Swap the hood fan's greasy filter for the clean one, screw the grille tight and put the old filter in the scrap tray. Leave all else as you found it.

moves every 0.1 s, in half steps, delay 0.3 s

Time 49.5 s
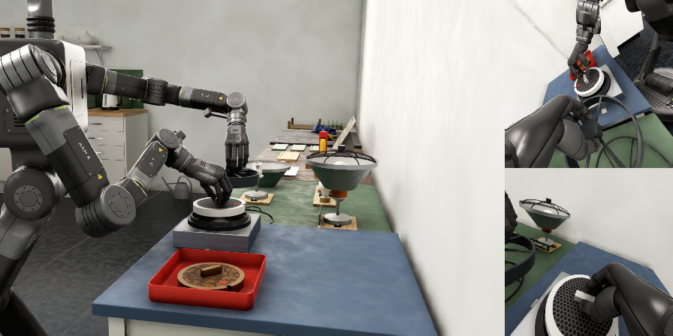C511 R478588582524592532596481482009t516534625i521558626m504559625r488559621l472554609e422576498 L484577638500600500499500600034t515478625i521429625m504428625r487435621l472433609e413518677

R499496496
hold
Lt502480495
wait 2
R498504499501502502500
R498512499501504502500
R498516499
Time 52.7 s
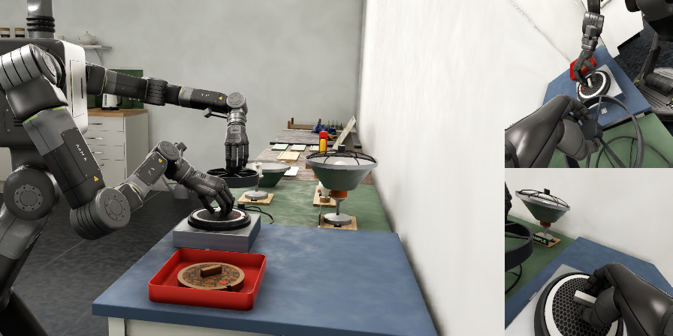C511 R478597582524592532596482480030t515524624i521569625m503569625r488569621l472570609e420577497 L484577638500600500499500600034t515478625i521429625m504428625r487435621l472433609e413518677

R509420450483482490500t501486500i500517500m500517500r500517500l501514498e542472459 L486498398
R514434419480478489500t500485500i500517500m500517500r500518500l500513496e537468425 L486498392
R519458397480478489500t500485499i500513500m500518500r500516500l500512495e521466396 L487498389
R520476386480478489500t500489499i500509500r500510500l500510496e507462379 L487500389
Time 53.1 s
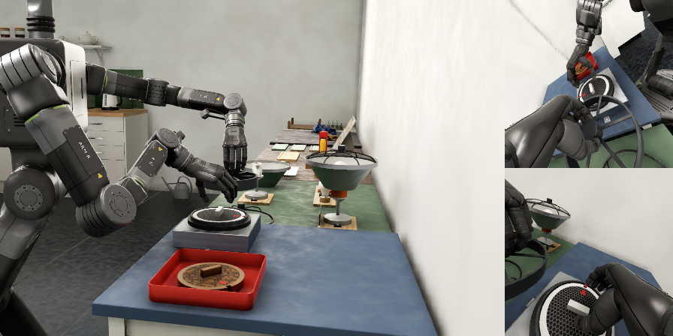C511 R478585579525592529596478486064t515506624i521586626m504585625r488586622l472587609e423576497 L482577626500600500499500600034t515478625i521429625m504428625r487435621l472433609e414518676

R519488384480478489500i500506498r500507500e496454374 L485498390500500500500
R519490384480478487500l500504498e484444371 L484500392
R519490384480478487500e476434372 L486504398
R519490384478478490500l499502499 L486516408500500500500
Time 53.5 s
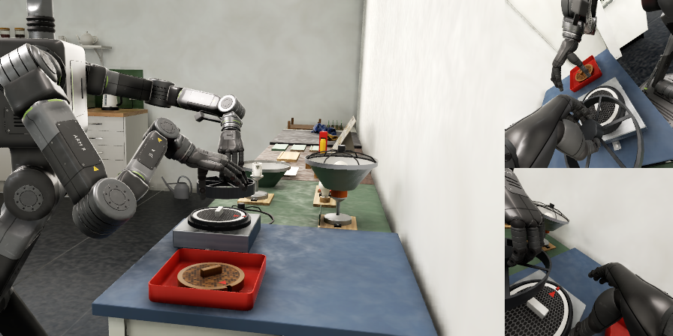C511 R482578559529594520595470504096t515488623i521603625m504605626r488604622l473601604e428569478 L480578605500600500499500600034t515478625i521429625m504428625r487435621l472433609e419519672

R519492384478478490500 L491528430
R520492386480478489500 L493536460
R517492391480478489500 L496528487
R516492396480480489500 L498514499
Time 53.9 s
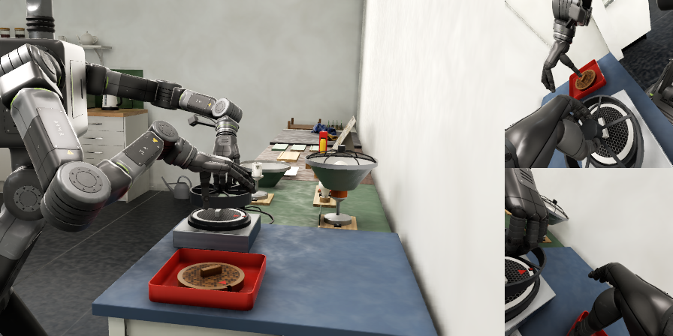C511 R487576535534593511591464523096t515488623i521601626m504606626r488607622l472604602e424556453 L477580585499600501499499600034t515478625i521429625m504428625r487435621l472433609e426520664

R513490413485482490500
R509494435490488493500
R506494461493492496500
hold
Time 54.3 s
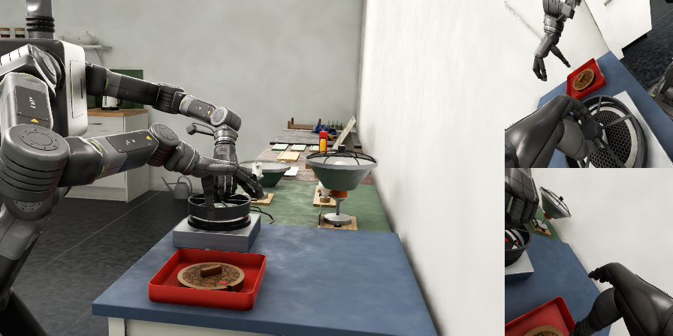C511 R491575513540592504583462541096t515488623i521601626m504606626r488607622l472604602e414538434 L477585581499600501499499600034t515478625i521429625m504428625r487435621l472433609e428523661

hold
R499498502
R499498502
hold
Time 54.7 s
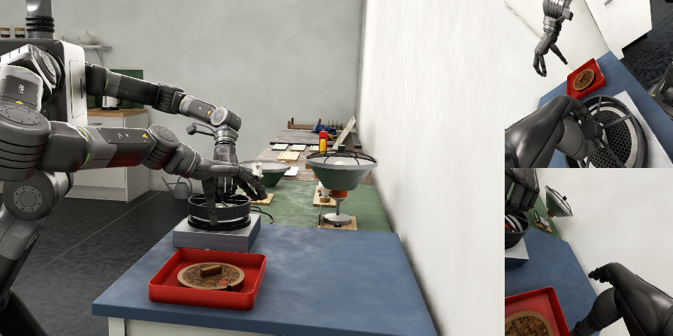C511 R492574506542591502580462547096t515488623i521601626m504606626r488607622l472604602e409529428 L477585581499600501499499600034t515478625i521429625m504428625r487435621l472433609e428523661

hold
R497498503 L495496504
R495498505
hold
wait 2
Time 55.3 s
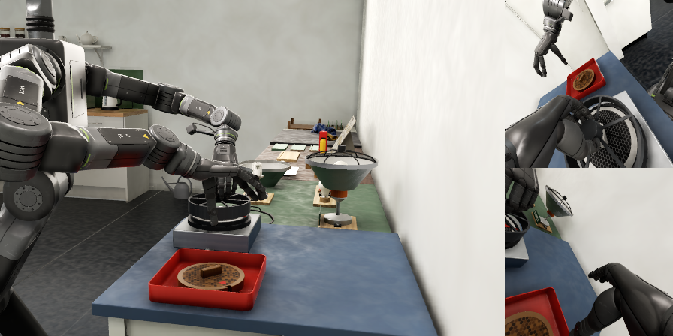C511 R492575506542591502580462547096t515488623i521601626m504606626r488607622l472604602e410529428 L477585582500600501499499600034t515478625i521429625m504428625r487435621l472433609e428523661

L498502501
L498508501
L498510501
L499510502
L499510502
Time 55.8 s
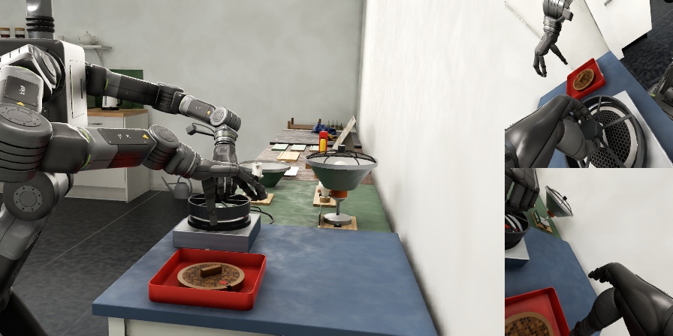C511 R492575507542591502580462547096t515488623i521601626m504606626r488607622l472604602e410529428 L477585582500600501499499600034t515478625i521429625m504428625r487435621l472433609e428523661

L497508503
L496504501
hold
hold
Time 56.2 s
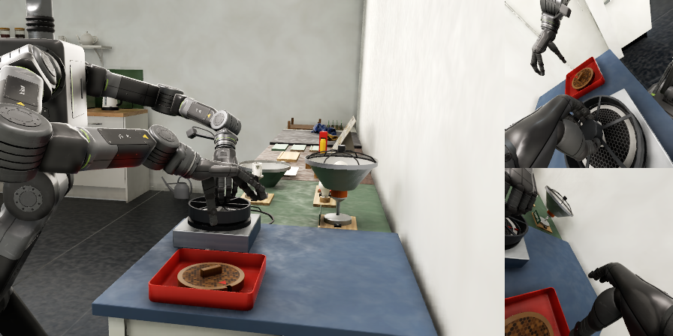C511 R492575507542591502580462547096t515488623i521601626m504606626r488607622l472604602e410529428 L477588582500600501499499600034t515478625i521430625m504428625r487435621l472433609e428524660

L496502501501520502500t502471491i500516496m500510497
L497502503501540502500t503466488i500518495m500512496
L497502503500564500500t503465487i500520494m500514495r500501500l500501500
L499502502500578500500t503465487i499520494r500502500
L499502502502594499500
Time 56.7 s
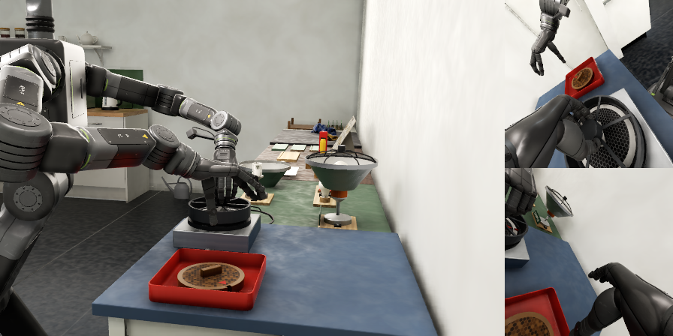C511 R492574507542591502580462547096t515488623i521601626m504606626r488607622l472604602e410529428 L477588582500600501502499600034t516477625i521430625m504428625r487435621l472433609e428525660

L499502502502606499500
L499502504500612500500
L501500504501612502500
L501500502500612500500
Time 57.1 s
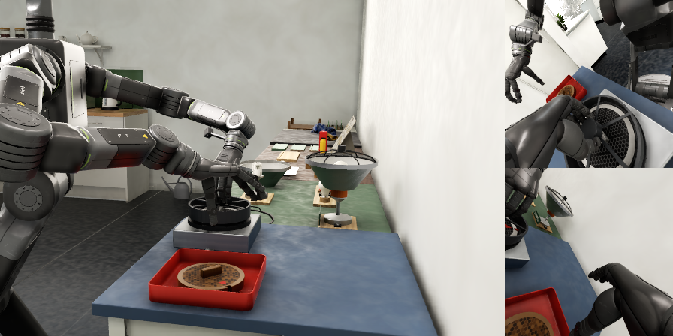C511 R492574507542591502580462547096t515488623i521601626m504606626r488607622l472604602e410529428 L477588582500600501550499586033t516477624i521430625m503429625r487436621l472433609e435526649

L501500502502612499500
L501500502502612499500t500466488i499521494l501501500
L502500501502612499500
L502500499500612500500
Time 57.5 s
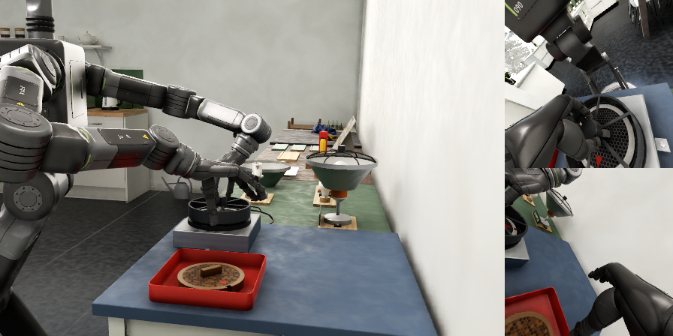C511 R492575506542591502580462547096t515488623i521601626m504606626r488607622l472604602e410529428 L478588583501600500596499529032t517477624i521430625m503429625r487436621l472433609e443523629

L502500499500612500500e504492476
L501500498500612500500
R499498502 L501500496500612500500
R499498502 L501500496500612500500e505462511
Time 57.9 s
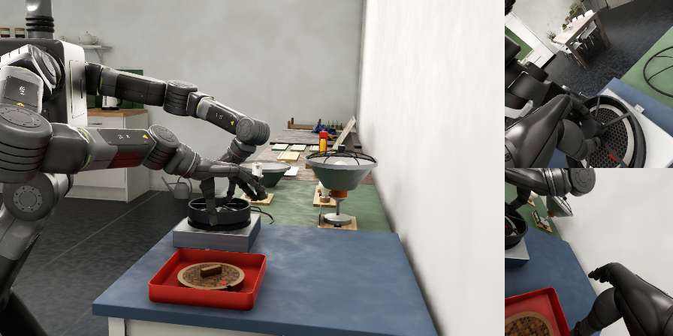C511 R492575507542591502580462547096t515488623i521601626m504606626r488607622l472604602e410529428 L479588583501600500589499455033t516477624i521429626m503429625r487436621l473434609e445520617

L499500496500610500500
L499498496500612500500
L497500497500610500500
L497498497499610498500e494466552
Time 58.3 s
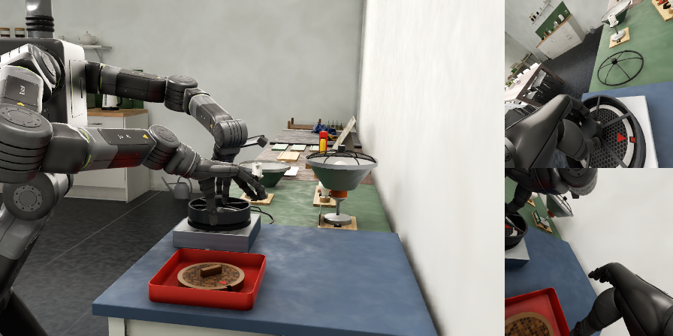C511 R492575507542591502580462547096t515488623i521601626m504606626r488607622l472604602e410529428 L479589582501600499533499406033t515476624i521429626m503428625r487436621l473434609e446516618

L497498497500610500500
L495500497498610501500
L496498499498606501500e478484577
Re501494498 L496498499500596500500
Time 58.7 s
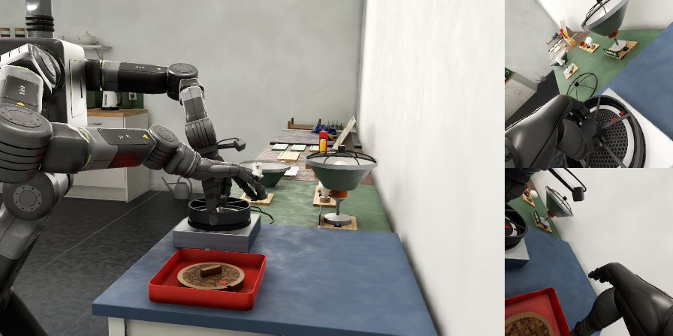C511 R492574507542591502580462547096t515488623i521601626m504606626r488607622l472604602e410529428 L479589581500600499459499409033t515476624i520430626m503428625r487436621l473434609e445508626

L496498499500580500500t501474492i500516496m502511497e478492560
L496498501500548500500t500491498i500505499m501504499
L498498501500516500500t500501500i500499500m499500500r500499500
L498498501500496500500i499498500m499499500r500498500l500498500
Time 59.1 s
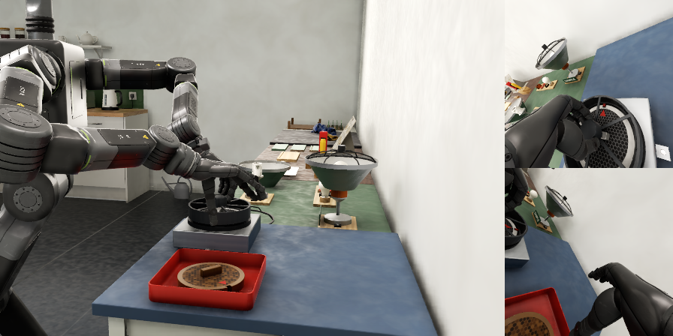C511 R492575507542591502580462547096t515488623i521601626m504606626r488607622l472604602e410530428 L478589581499600499409499459033t514477624i520430626m503428625r487436621l473434609e442503640

L499498502501486498500t501501500i500498500m500498500r500497500l500497500
L499498502501466498500t501501500i500498500m500498500r500497500l500496500
L501498504500442500500t501506500i500495500m500495500r500493500l500492500
L501498504498416501500t501511500i500491500m500490500r500485500l500486500
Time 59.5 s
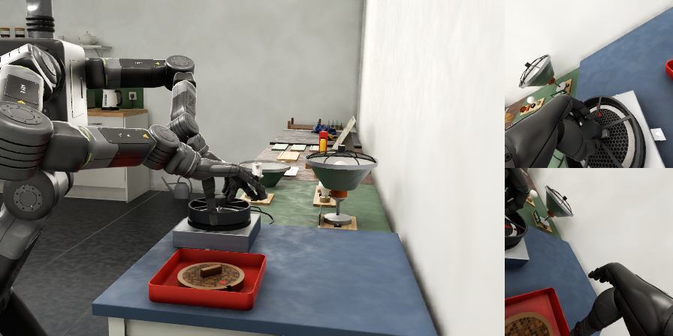C511 R492575507542591502580462547096t515488623i521601626m504606626r488607622l472604602e410529428 L478589581499600500403499478037t514479625i521428626m502427625r487436621l473434609e440502644

L501498504500400500500t501508500i500493500m501493500r500488500l500488500
L501498504502390499500t500504500i500497500m501498500r500492500l500492500
L499498504500390500500t500499500r500497500
L497498505500390500500t500499500e507534444
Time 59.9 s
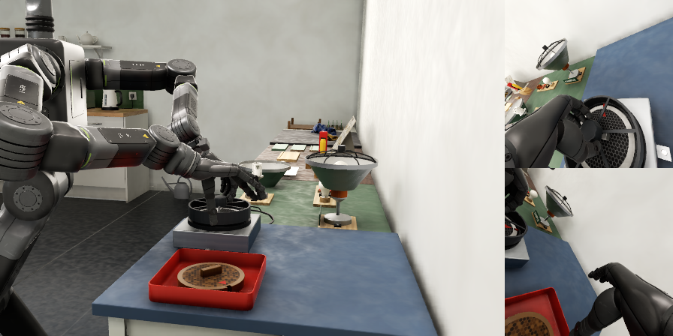C511 R492574507542591502580462547096t515488623i521601626m504606626r488607622l472604602e410529428 L479589581500600499416499445048t515484625i521422626m503421626r487427621l473425609e443506637

L498498507500392500500e507514444
L498498507500392500500e506506448
L499496504500392500500e499530461
L497498503500390500500
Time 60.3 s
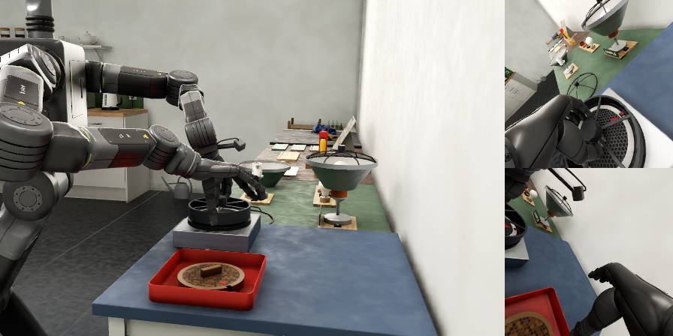C511 R492575507542591502580462547096t515488623i521601626m504606626r488607622l472604602e410529428 L479589581500600499477499403054t515488625i521419626m503419626r487419621l473417609e445514625

L495500505500390500500
L496500507500392500500
L493500506500390500500e496514509
L493498506500390500500e499502525
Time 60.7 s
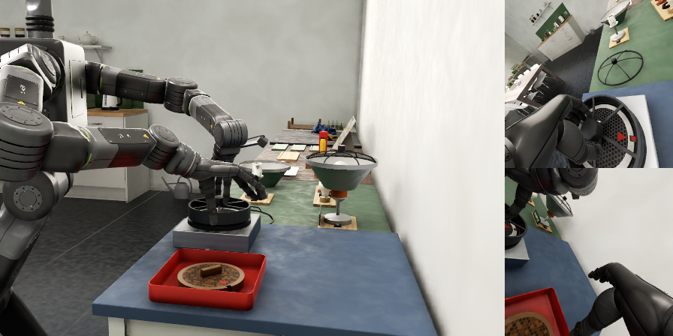C511 R492574507542591502580462547096t515488623i521601626m504606626r488607622l472604602e410529428 L479588582500600500551500414054t515488625i521419626m504419626r487419621l473416609e445519617

L495496504499392498500
L495496504499392498500
L494498502500390500500
L494500502500390500500
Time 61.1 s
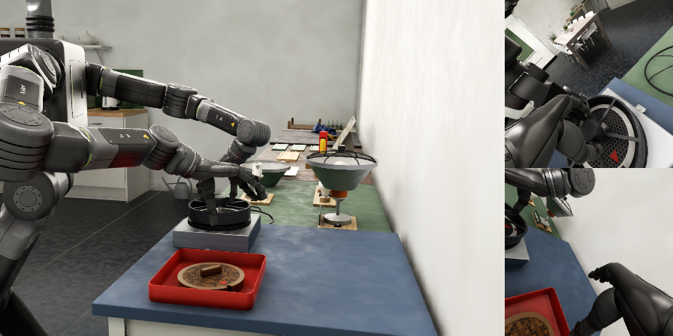C511 R492575507542591502580462547096t515488623i521601626m504606626r488607622l472604602e410529428 L478589582500600500596500472054t515488625i521419626m504419626r487419621l473417609e444522618

L494500500500390500500
L494498500499390498500e451526605
L496496499499392498500t500497500i500503500m500503500r500503500l500503500
L496496499499404498500t500496500i500502500m501501500r500504500l500504500
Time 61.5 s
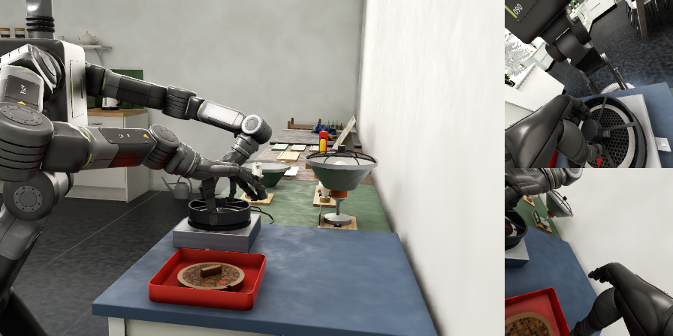C511 R492574507542591502580462547096t515488623i521601626m504606626r488607622l472604602e410529428 L478589583500600501589500545054t515488625i521419626m504419626r487419621l473417609e441525633

L495496497498424499500t501484498i500508499m501505499
L497498497498456499500t500499500i500502500m500501500
Lt500490498i500507499m500505499
L498498499499498498500t500504500i500498500m500501500
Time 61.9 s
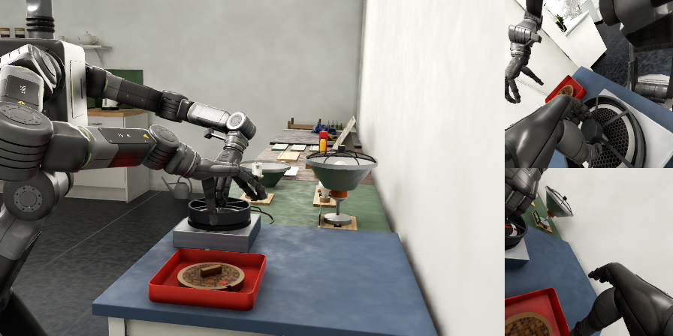C511 R492574507542591502580462547096t515488623i521601626m504606626r488607622l472604602e410529428 L477589582499600501536499593050t515486625i521421626m504420626r487421621l473419609e432529652

Lt500502500i500502500m500502500r500503500l500503500
L496498501i500504500m500504500r500505500l500506500
L497498503500500500500i500505500r500505500
Li500505500m500505500r500505500l500505500
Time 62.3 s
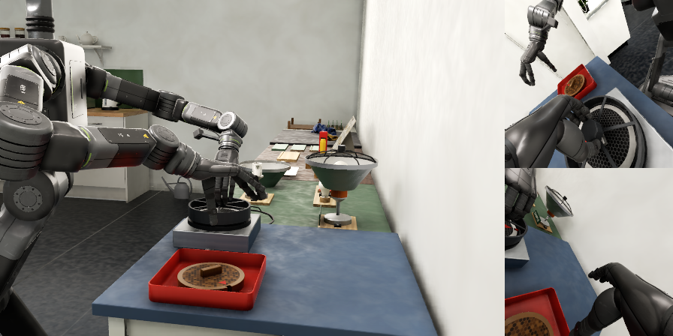C511 R492575507542591502580462547096t515488623i521601626m504606626r488607622l472604602e410529428 L477589582500600500517500598039t515480624i521427625m504424625r487423621l473420609e429529657

Li500499500m500504500r500505500l500505500
Lm500501500r500505500l500505500
Lt501490499i500505499m500501500r500504500l500504500
Lt502478495i500512497m500505498
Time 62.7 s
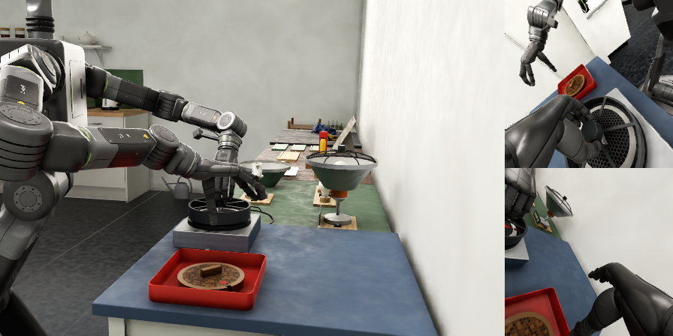C511 R492574507542591502580462547096t515488623i521601626m504606626r488607622l472604602e410529428 L477588582500600500517500598039t515482624i521430625m504428625r487428621l473426609e429529657

L499500502500504500500t501479495i500512497
L499500502500530500500t501480495i500512497m500506498
L499500502500558500500t501479495i500514497m500507498
L499500502500586500500t501476493i499516496m500508498
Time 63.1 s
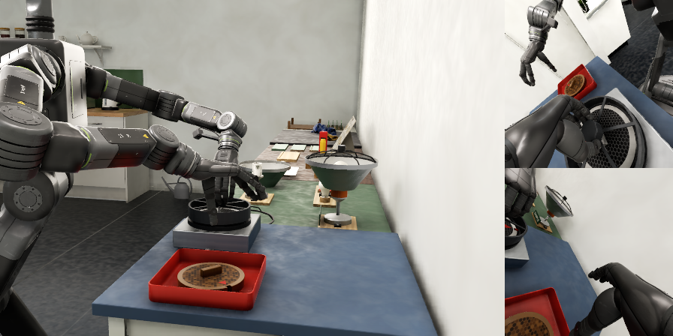C511 R492574507542591502580462547096t515488623i521601626m504606626r488607622l472604602e410529428 L477588582500600500517500598035t516479624i521430625m504429625r487433621l472432609e429529657

L501500504500600500500t501473492i499517495m501509497
L501500504500608500500t502470490i499518494m501509497
L501500502500610500500t502469490i500519494m501510497
L502500501501612498500
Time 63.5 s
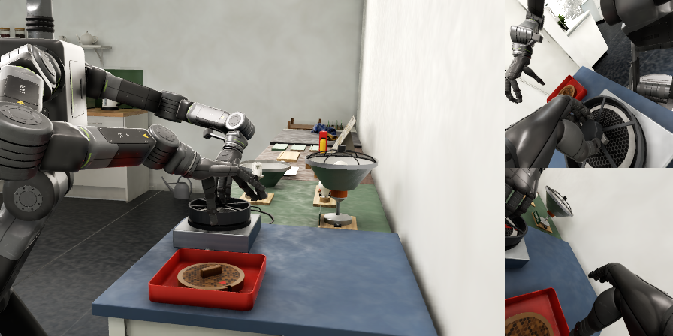C511 R492574507542591502580462547096t515488623i521601626m504606626r488607622l472604602e410529428 L477589582500600500550500587033t516478624i521431625m504429625r487434621l472432609e434529649

L502498501501612498500
L502498501502610499500
L502500499502610499500e514472434
L502500499500612500500
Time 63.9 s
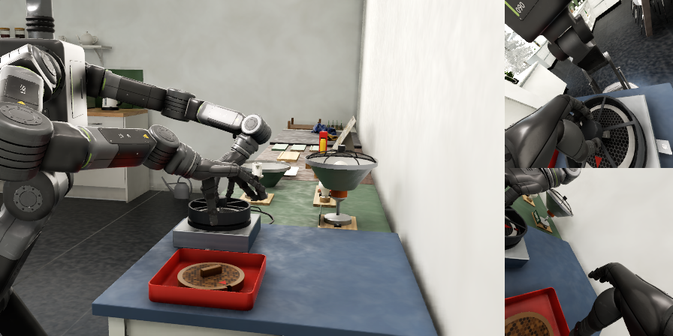C511 R492575507542591502580462547096t515488623i521601626m504606626r488607622l472604602e410529428 L478589583500600499595500530033t516477624i522431625m504429625r487434621l472432609e442526630

L502498499500612500500
L501498498500612500500e502488491
L501498498501610498500
L501498498499610498500
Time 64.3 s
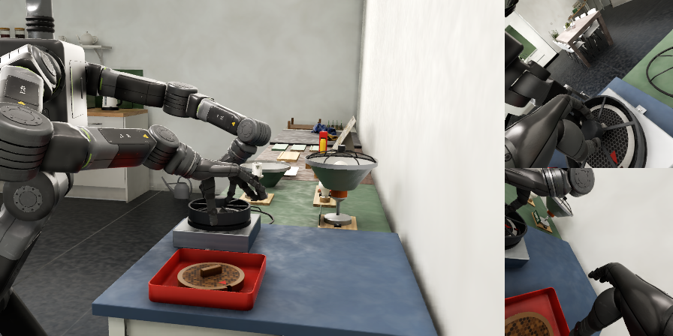C511 R492575507542591502580462547096t515488623i521601626m504606626r488607622l472604602e410529428 L478589583500600499590500457033t516477624i522431625m504429625r487434621l472432609e445521617

L499498496499610498500
L499498496499610498500
L499498496500610500500
L497498497500610500500
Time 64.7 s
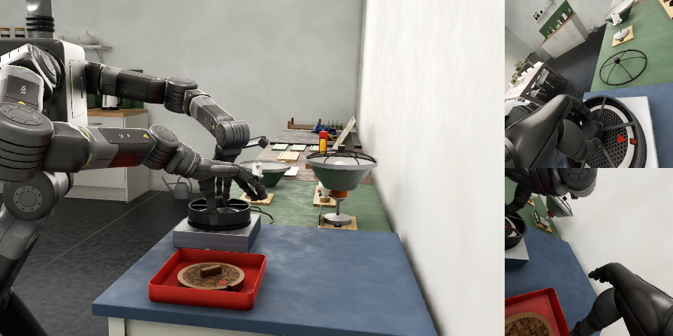C511 R492574507542591502580462547096t515488623i521601626m504606626r488607622l472604602e410529428 L479589582500600500537500407033t516477624i522431625m504428625r487434621l472432609e446517618

L497498497500610500500
L496500499498608501500e487468564
L496498499500606500500e481480572
L496498499500596500500
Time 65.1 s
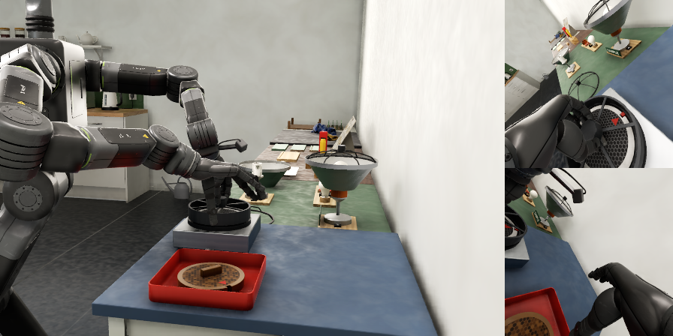C511 R492574507542591502580462547096t515488623i521601626m504606626r488607622l472604602e410529428 L479589581500600500462500407033t515477624i522431625m504428625r487434621l472432609e445509625

L496498499500580500500
L496498501498550501500
hold
hold
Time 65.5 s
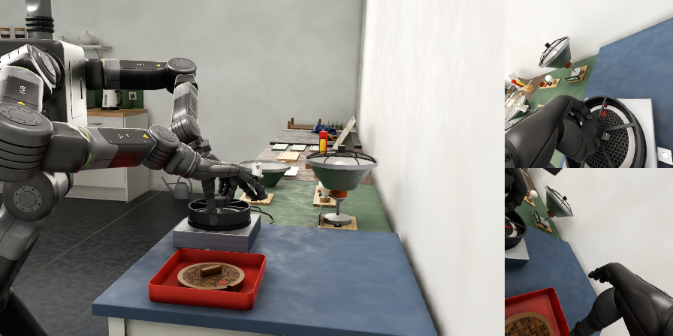C511 R492574507542591502580462547096t515488623i521601626m504606626r488607622l472604602e410529428 L478589581500600501410500455033t515477624i522431625m504428625r487434621l472432609e442504638

hold
L498498501
L498498501500498500500t502484496i499510497m500505498
L498498501500496500500t501500500i500501500m500501500
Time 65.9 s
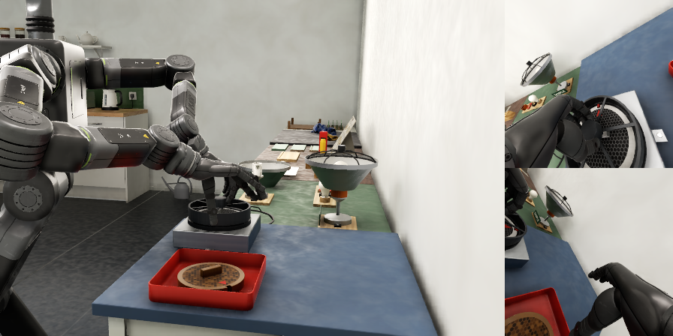C511 R492574507542591502580462547096t515488623i521601626m504606626r488607622l472604602e410529428 L478589581500600500403500476033t515477624i522431625m504428625r487434621l472432609e441502643

L498498501500494500500t500501500i500499500m500499500r500499500l500499500
L499498502500492500500t500501500i500498500m500499500r500498500l500498500
L499498502500478500500t500501500i500498500m500498500r500497500l500497500
L499498502500456500500t500502500i500497500m500497500r500496500l500496500
